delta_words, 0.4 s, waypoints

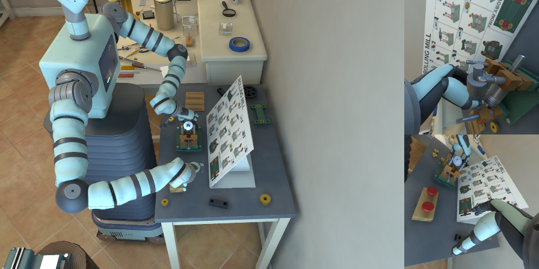R -35 943 607, 0 100 0, 54 0 84, 81, tips 13 -10 103, 18 88 105, 3 89 105. L -62 979 935, -1 91 40, -100 0 -4, 35, tips 13 -15 105, 18 -63 105, 3 -62 105. Base. Camera 1113, 0 75 66, 100 0 0

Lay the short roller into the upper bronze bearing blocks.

R right 0t500500500i500501500m500500500 L left 1 down 2 tipnear 1 close 15t503465486i499524492m501513496 B500500500
